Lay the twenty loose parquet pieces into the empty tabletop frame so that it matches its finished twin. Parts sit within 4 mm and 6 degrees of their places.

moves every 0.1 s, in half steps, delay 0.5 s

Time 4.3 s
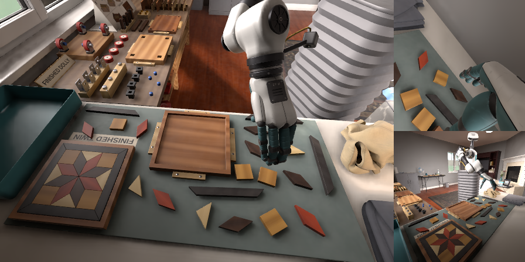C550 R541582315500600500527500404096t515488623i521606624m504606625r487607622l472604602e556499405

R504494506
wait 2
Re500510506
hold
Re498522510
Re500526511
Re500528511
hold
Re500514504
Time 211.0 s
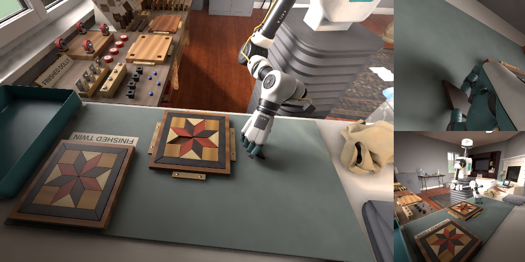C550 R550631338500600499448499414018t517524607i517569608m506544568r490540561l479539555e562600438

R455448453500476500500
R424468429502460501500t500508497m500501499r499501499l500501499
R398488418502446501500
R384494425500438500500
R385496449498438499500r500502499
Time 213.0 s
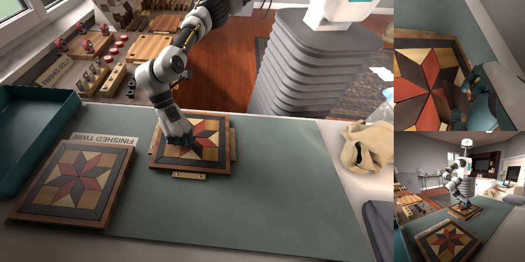C550 R488623343501600499561499421018t517524607i517569608m506545563r490543556l478542551e515553424

hold
hold
R503494503
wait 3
R503500503
R504504506500502500500
R505510504
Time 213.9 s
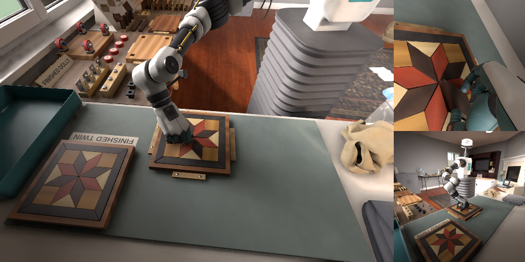C550 R488623344500600500562500422018t517524607i517569608m506545563r490543556l478542551e515552424

R505510504
R504506502500498500500
R501502503
hold
R501496503
hold
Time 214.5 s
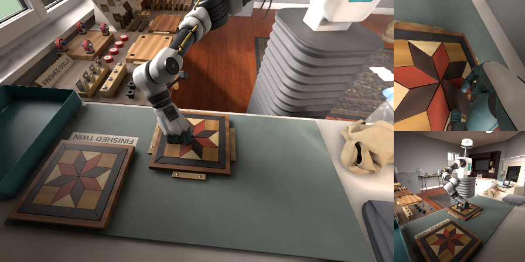C550 R488624345500600500562500421018t517524607i517569608m506545563r490543556l478542551e515553424

hold
Rt500506498i501494497
Rt500502499i500498499
Rt500499500i500501500
Rt500496500i500503500
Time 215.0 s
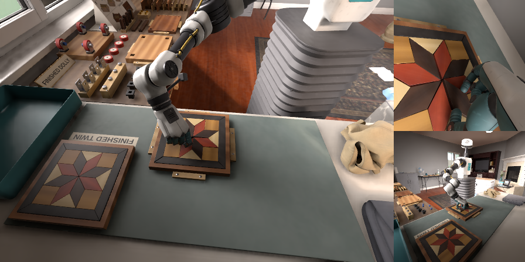C550 R488626344501600500562500422018t517524607i517569608m506545563r490543556l478542551e517555422

Ri500503500
Rt500498500i500503500m500499502r500499502l500499501
R503494503
R503486503m500500502l500500501
R501476503m500500502r500499502l501500502
R501456503m500500505r500498503l500500503
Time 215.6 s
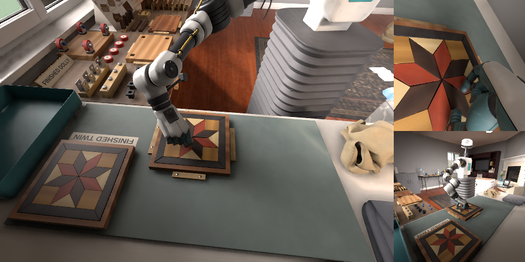C550 R488626344501600500562500422021t517522607i517571608m506545563r490543556l478542551e517555422

R504438500t499495500i499506500m500500506r500497504l500499503
R517414490t499490510i498515514m500500506r500498504l500500503
R533400477t499482516i498526517m500500505l500500503
R556400461t499473515i500526512r500500502
R573412446t499478507i501516502r500500502
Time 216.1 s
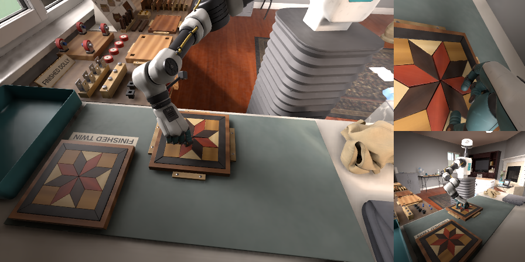C550 R488623344501600500562500422023t517521607i517573608m506544567r490541559l478541554e515552424

R586432434r500501503l501499502
R588448431t500495499
R578466438l501499502
R563476448
R538488471
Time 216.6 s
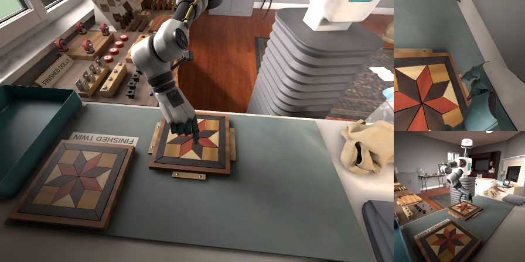C550 R494604339500600501562500422062t516497624i515603624m506543574r490539563l478541557e511539426

hold
hold
hold
hold
hold
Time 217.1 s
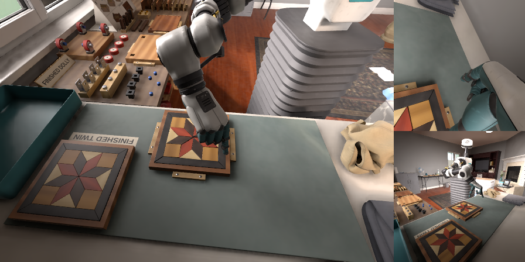C550 R512595323500600501562500422070t515488623i515602625m506544574r490540566l479539560e517553417

hold
hold
hold
hold
hold
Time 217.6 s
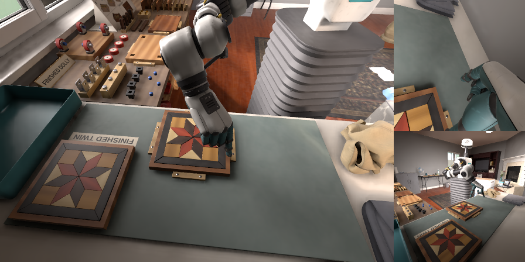C550 R512595323500600500562500422070t515488623i515602625m506544574r490540566l479539560e517553417

hold
hold
hold
hold
hold
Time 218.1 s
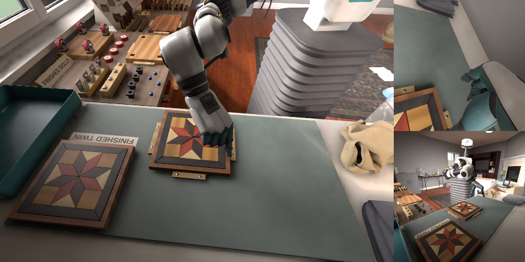C550 R512595323501600500562500422070t515488623i515602625m506544574r490540566l479539560e517553417

hold
hold
hold
hold
hold
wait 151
done
